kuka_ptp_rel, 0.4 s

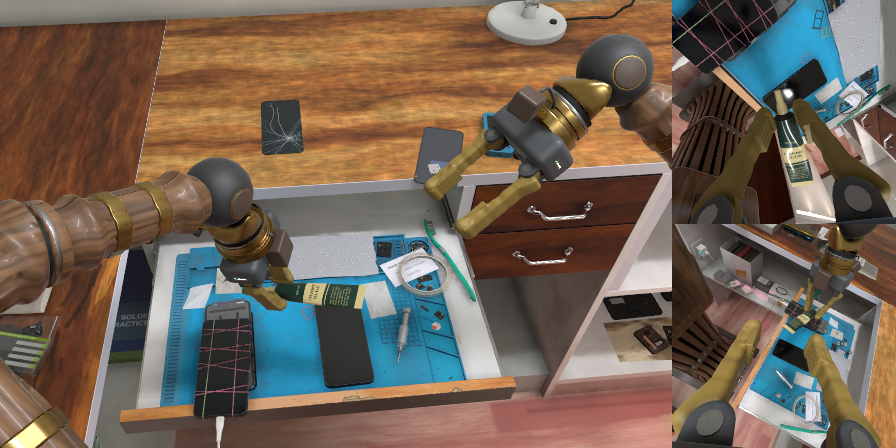R joints 87 24 126 89 121 83 -35, 430 13 350, -26 76 -59, 95 30 -3, 50. L joints 140 42 37 109 -55 -53 113, 463 217 181, 12 -23 -97, 94 -29 18, 22. Torso joints 241. Camera -19 187 812, 68 -7 -73, -10 -100 0

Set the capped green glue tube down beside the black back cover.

L: PTP_REL {A1 -13.33, A2 -8.57, A3 1.08, A4 -17.24, A5 -7.49, A6 -2.99, A7 -29.63}
L: GRIP(18.2)
